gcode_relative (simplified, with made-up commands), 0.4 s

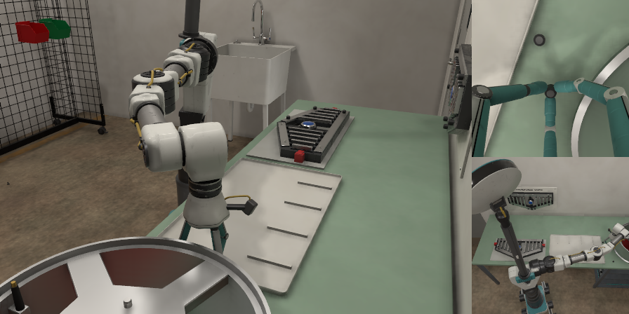R 220 -906 42, 0 0 -100, -42 -91 0, 11, tips 0 -11 199, 10 6 199, -11 6 199. Base. Camera 349 -1563 611, -10 91 -41, 99 11 0

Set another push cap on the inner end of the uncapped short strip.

G91 G1 X10.3 Y77.7 Z38.7 A0.0 B0.0 C0.0 S0.0
